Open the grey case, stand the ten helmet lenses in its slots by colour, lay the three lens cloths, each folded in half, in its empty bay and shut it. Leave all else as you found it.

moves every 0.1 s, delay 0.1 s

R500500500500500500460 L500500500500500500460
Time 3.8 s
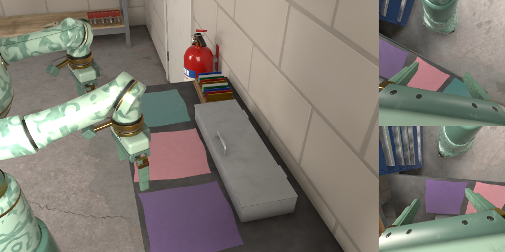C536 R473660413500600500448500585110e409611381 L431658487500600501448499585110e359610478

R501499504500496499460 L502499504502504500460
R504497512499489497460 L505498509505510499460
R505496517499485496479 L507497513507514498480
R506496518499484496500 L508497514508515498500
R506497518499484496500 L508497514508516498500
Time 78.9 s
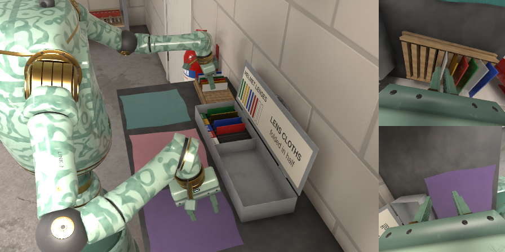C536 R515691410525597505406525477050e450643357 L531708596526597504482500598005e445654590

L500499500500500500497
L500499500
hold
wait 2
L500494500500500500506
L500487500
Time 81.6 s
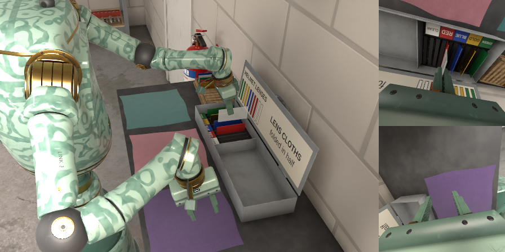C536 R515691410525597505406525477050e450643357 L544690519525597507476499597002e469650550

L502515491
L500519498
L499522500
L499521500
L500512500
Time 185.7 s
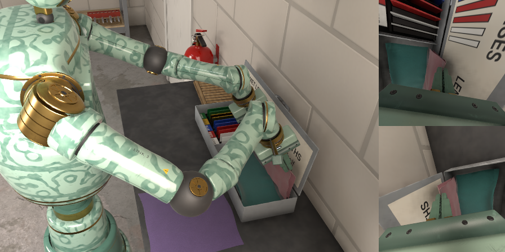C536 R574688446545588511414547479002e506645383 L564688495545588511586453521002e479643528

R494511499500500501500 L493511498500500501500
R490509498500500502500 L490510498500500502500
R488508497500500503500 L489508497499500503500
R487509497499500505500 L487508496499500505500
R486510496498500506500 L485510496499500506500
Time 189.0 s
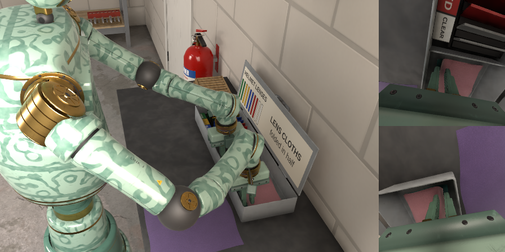C536 R548714440508600502403508476013e501653382 L538714488508600502597492524013e472654525

R495491499499500506500 L494491499499500506500
R494490499499500504500 L495490499499500505500
R495487499499500502500 L496487499
R497483499 L497483499
R499479499 L499478500
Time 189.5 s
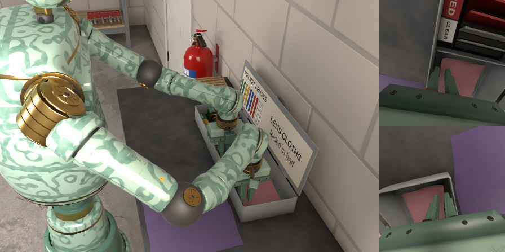C536 R546708439501600500403501476013e503650381 L535708488501600500597499523013e474653526

R499476500 L499475500
R498475500 L497475500
R496477499500500499500 L496477499500500499500
R494481499501500498500 L494481499501500498500
R493486499501500498500 L493487498501500498500
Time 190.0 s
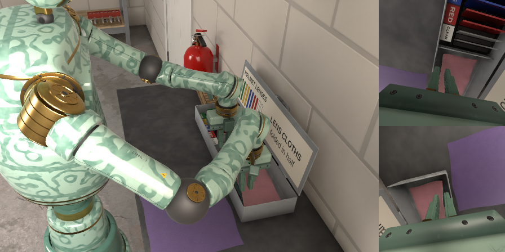C536 R545696439502600500403502476013e505644377 L534696488502600500597498524013e475650530

R495492499 L495493498
hold
hold
R500500500
Re498505502
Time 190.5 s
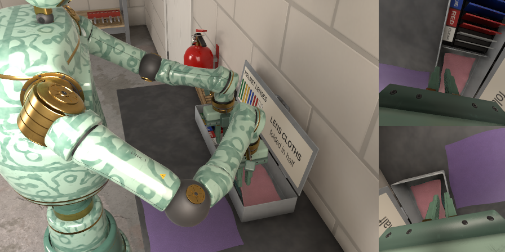C536 R543694438503600501403503476013e505644376 L533694487503600501597496524013e475650530

Re493515506
R499500501e489524511
Re486527515
R498501500e485527517
Re485525519
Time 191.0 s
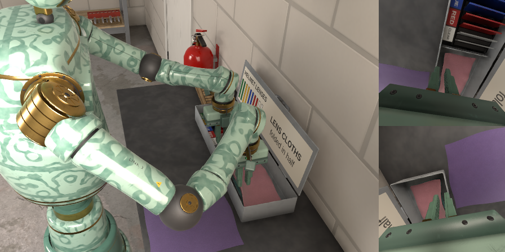C536 R543693438503600501403504476013e500655382 L533693487503600501597497524013e475650530

Re485524522 L499500500
R499500500e485522525
R499500500499500500500e488515519
Re495506509
hold
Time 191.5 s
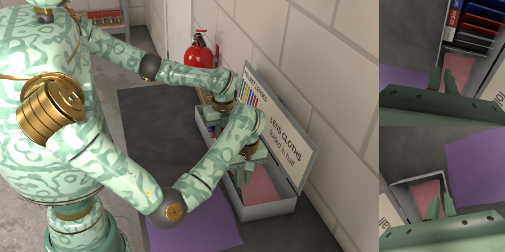C536 R543694438504600501403504476013e493664391 L533693487503600501597496524013e475650530

R499500500500500500500
hold
R498499500500500500537 L498499499500500500537
R488499492e499497481 L488499492
R476499483e497493460 L476500484
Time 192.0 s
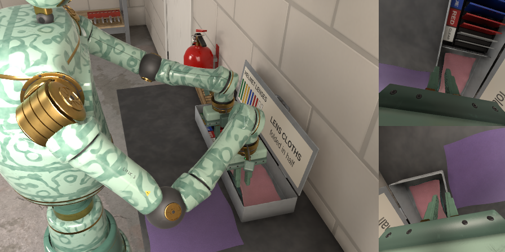C536 R541693437504600500403504476049e493664388 L531693486503600501597497524046e474650531

R469501472501501500500e494489446 L469502474
R467505466e488489445 L467504467
R467509463500500502500e479494451 L467507463500500501500
R467511462500500503500e472498458 L468510463500500502500
R468513464500500503500e469499464 L469512465499500503500
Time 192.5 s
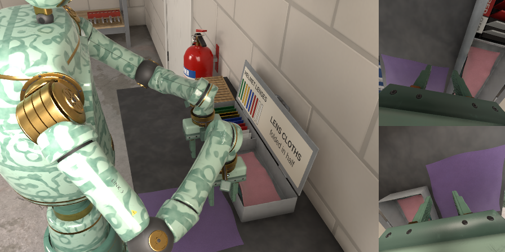C536 R524696420503600501403503477050e484660362 L514697469503600501597497524050e471656526

R470515467499500503500e469499469 L471514468
R474515472e471500475 L475514473
R479514478e474500481 L479513479500500501500
R485512485e480501487 L485511486
R491509490e486501493 L490509491
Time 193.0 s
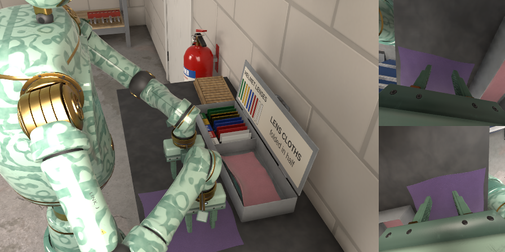C536 R512704407500600501403500476050e469661350 L502704456500600500597500524050e468661518

R495505495 L495505496
L499501499
hold
hold
R500507500 L500507499
R499515499500499501500 L499514498
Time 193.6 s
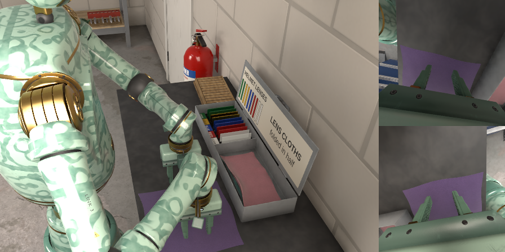C536 R511705405500600500403500476050e467661349 L501705454500600500597500524050e467662517

R498518499 L498517498
R498517500499500501500 L499517498
R499514500 L500514499
R500511500e494507505 L500510499
R500509500 L500508500
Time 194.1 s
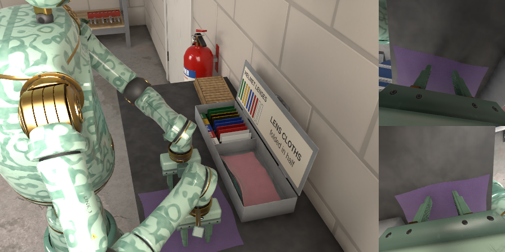C536 R510714405498600499403498476050e464665352 L500714453500600500597500524050e464664515

R499508500 L499508500
L499505500500500499500
R500501500
R500500500 L500500500
hold
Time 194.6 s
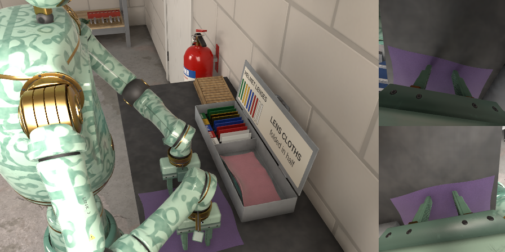C536 R510717405498600499403498476050e463666353 L500717453501600500597499524050e463665515

hold
R499500500 L500500500
R499502500 L500502500
R500503500 L499503500
R500502500 L499503500
R500502500 L500502501
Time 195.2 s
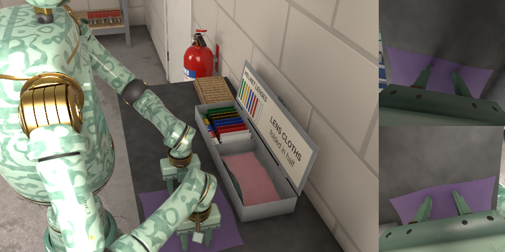C536 R510718405498600499403498476050e462666353 L500718453501600500597499524050e463666515

R500503500 L500502500
L500502500
R499502500 L500503500
hold
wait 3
R500503500500500500500 L500502500
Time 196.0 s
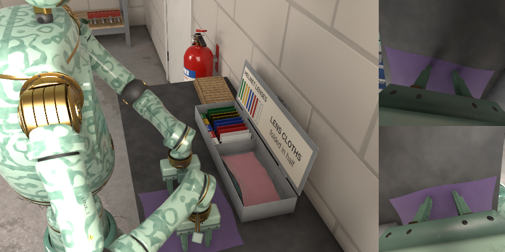C536 R510718405499600499403499476050e462666353 L500718454501600500597499524050e463666515

hold
R500502500
hold
hold
R500502500500500500492 L500502500499500500492
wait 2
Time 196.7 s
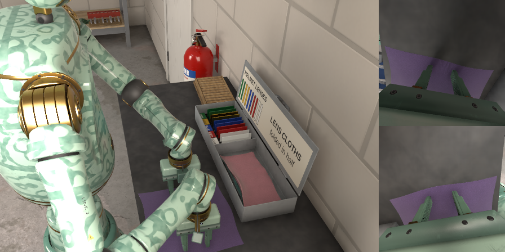C536 R510718405499600499403499476043e462667353 L500718453501600500597499524042e463666515

hold
R500502500500500500490 L500502500500500500490
hold
hold
R500503500
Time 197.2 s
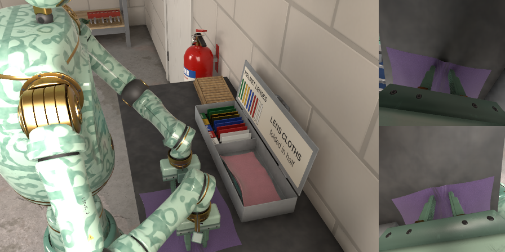C536 R510718405499600499403499476033e462667353 L500718453501600500597499524033e463666515

R500503500500500500490 L500503500500500500490
R500502500
L500502500
hold
R500502500500500500490 L499502500500500500490
hold
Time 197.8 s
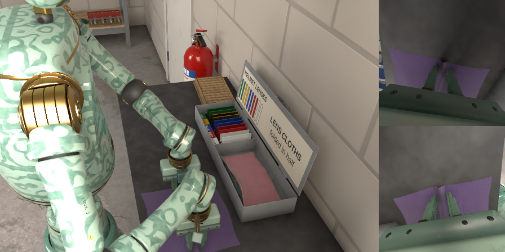C536 R510718405499600499403499476014e462667353 L500718453501600500597499524013e463666515

R500502500500500500497 L500502500500500500497
hold
R500502500500500500494 L500503500500500500494
R500503500500500500494 L500503500500500500494
L500502500
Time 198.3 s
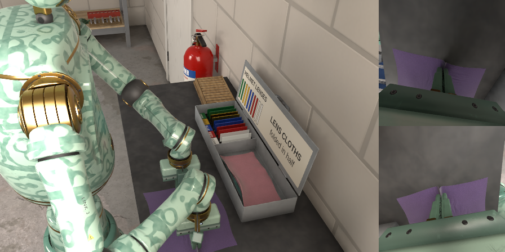C536 R510718405500600500403499476002e462667353 L500718453501600500597499524002e463666515

R500502499
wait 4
R500503500 L500503500
hold
L500502500
R500502499
hold
hold
hold
L500503500
hold
R500503500 L500502500
hold
hold
R500502499
L500503500
hold
L500502500
hold
R500503499
hold
hold
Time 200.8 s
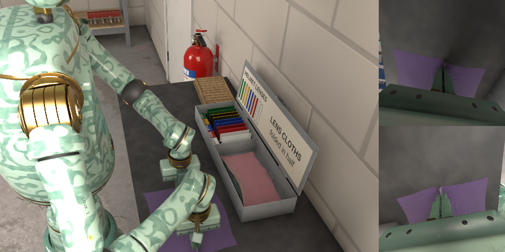C536 R510718405500600500403499476002e462666353 L500718453501600500597499524002e463666515

R500502499 L500503500
hold
hold
L500502500
R500503500
hold
hold
R500502499
L500503500
hold
L500502500
hold
R500503499
hold
hold
R500502499 L500503500
hold
hold
L500502500
hold
R500503499
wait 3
R500501500 L500500500499500501500
R500500500500500500500 L500498500
R500496500501500499500 L500494501500499500500
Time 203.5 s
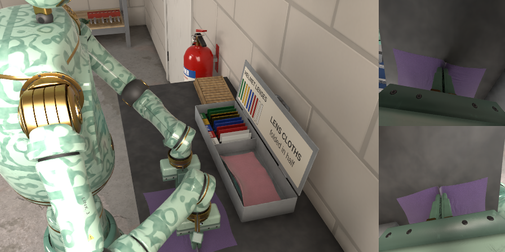C536 R510718405499600500403499476002e462666353 L500718453500600500597500524002e463666515

R501492500501500498500 L501490501501499498500
R503486502501500496500 L503487502501500496500
R505482504501500494500 L504483504501500494500
R507479507502500492500 L506479508502500493500
R508476510502500491500 L508477510503500492500
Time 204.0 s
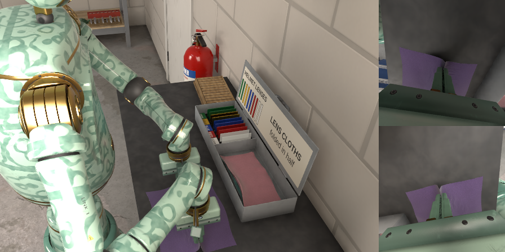C536 R512710407508600502403509476002e463664351 L502710455509600502597491524002e465664518

R510473512502500491500e506500503 L510475512503500491500
R511472514502500491500 L512472514502500491500
R512471517502500491500 L513471516502500491500
R513471518502500491500 L513471517503500491500
R514469519503500491500 L514470518503500491500
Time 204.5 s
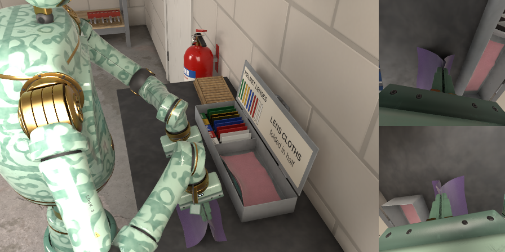C536 R518695415525597506406526477002e469664353 L509695463525597506594474524002e469659525

R515468519503500492500 L515469518502500492500e507489513
R516468519502500492500 L516469519502500492500
R517469519501500493500e524498518 L517469519502500493500
R518470519502500493500 L519471518502500493500
R520473519502500493500 L521474517502500494500
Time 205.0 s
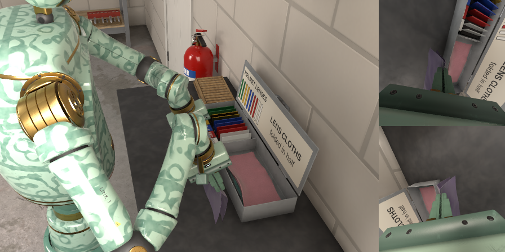C536 R528679425539592509411540478002e481662362 L518679473539592509589460522002e473651532

R524477519502500494500 L524478518502500494500
R527483519501499496500 L527483519501500495500
R530489519e517500527 L530490519
R532494519500500498500 L533495519
R533499518 L534499518
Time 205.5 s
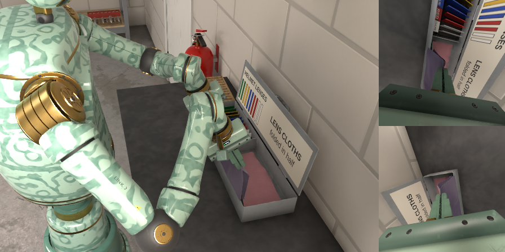C536 R543671435545589511414546478002e492661375 L533671483544589511586454522002e475647536

R534502517 L534502517
R534504515 L534504515500500499500
R533506513e510497522 L534506513
R531508511e508497519 L532507511
R529509509 L528509509
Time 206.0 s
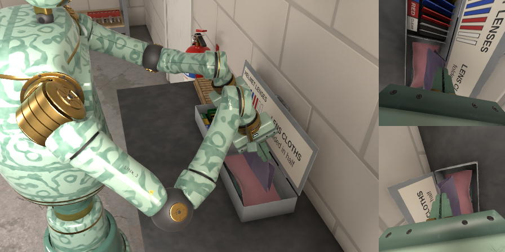C536 R561674443545589511414546479002e498659387 L551674491544589511586454522002e478643534

R525510507 L525510507
R521512505 L521512505
R517513504 L517513503
R514514503 L514514502
R510514502 L510514502
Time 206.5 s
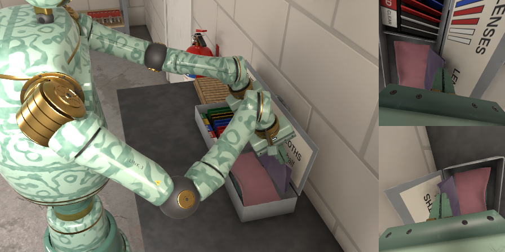C536 R573680446545589511414546479002e501656392 L563680494545589511586454521002e480641530

R506513501 L506513501
R503511500 L502511501
R501509500500499500500 L501508500
R500505500 L500504500
hold
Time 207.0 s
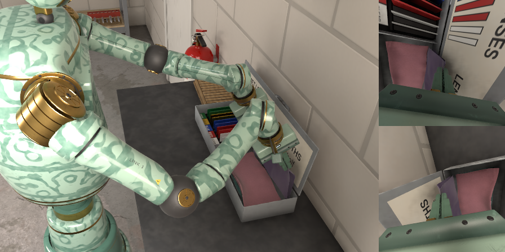C536 R575686447545589512414546478002e501657392 L565685494545589511586454521002e480641528

L499500500
hold
hold
hold
hold
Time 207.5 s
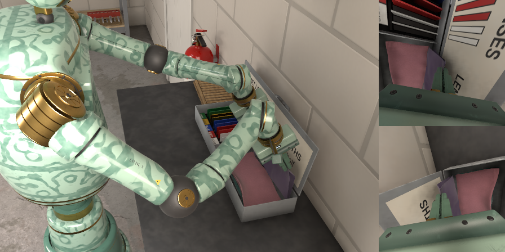C536 R575686447545589512414546478002e500657392 L565686494545589511586454521002e480642528

hold
hold
hold
hold
R499500500 L499500500
R499504500500501499500 L499504500
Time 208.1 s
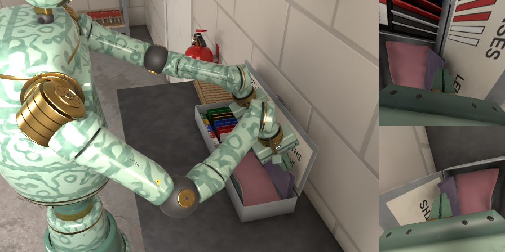C536 R575686447545589512414546478002e500657392 L565686494545589511586454521002e480642528

R498508499 L498509500
R496510499500501501500 L496512499
R494510498499500502500 L493511498500500501500
R490510498499500502500 L491509497499500502500
R488509497499500502500 L489508497499500503500
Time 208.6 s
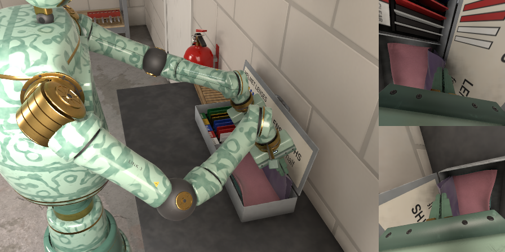C536 R572691446544589510413545479002e498659391 L562691494544589511587455521002e478644529

R487508497499500504500 L486509497499500504500
R486509497499500506500 L485509497499500506500
R484512496499500507500 L484511496498500507500
R483513496498500507500 L483513495498500507500
R482514496498500508500 L482514495498500507500
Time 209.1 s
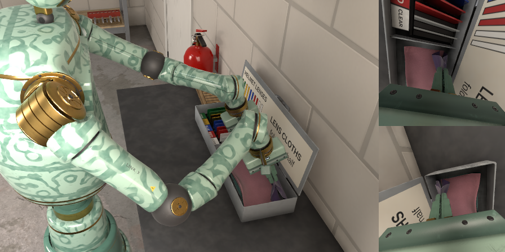C536 R564697444534594508409535478002e496661390 L554697492534594508591465523002e476648529

R482515496498500509500 L482514496498500508500
R483515496498500508500 L483516496498500508500
R483516496498500507500 L483516496498500508500
R483517496498500507500 L483516496498500507500
R484516496498500507500 L484515496498500507500
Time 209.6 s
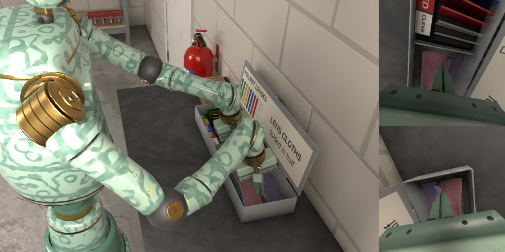C536 R555706442521598505405521477002e493664390 L545706490521598505595479524002e474652528

R486514497498500507500 L486514497499500507500
R487514497499500507500 L487514496499500507500
R489512497499500506500 L489512497499500506500
R490510497499500505500 L490509498498500505500
R494505499 L494505499
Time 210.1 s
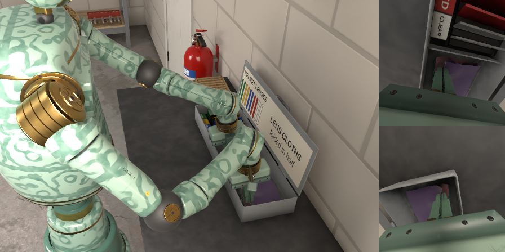C536 R549713440509600502403509476002e492666390 L538713488509600502597491524002e473654526

hold
hold
hold
R500500500500500500511 L500499499501501500511
hold
hold
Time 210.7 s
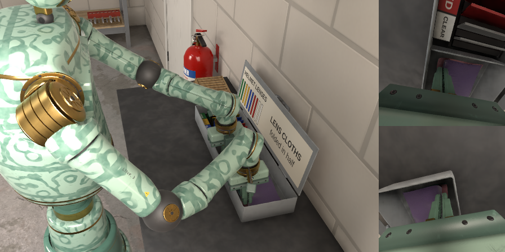C536 R548713440509600502403509476013e492666390 L538713488509600502597491523013e473654525

L500500500
hold
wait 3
R497497500499500503500 L497496500499500503500
R495493500499500506500 L495493499498500506500
R495491499499500506500 L495491499498500506500
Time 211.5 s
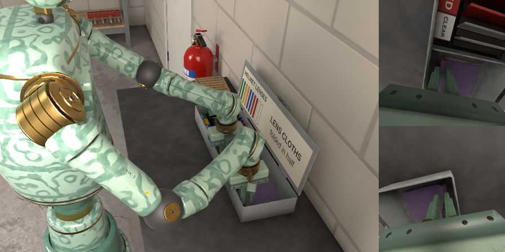C536 R547712440504600501403505476013e493665391 L537712487504600501597496523013e474653525

R494490499499500505500 L495490499499500504500
R495487499 L495487499
R497483500 L497484500500499501500
R499480500 L499480500
R499478500 L499478500
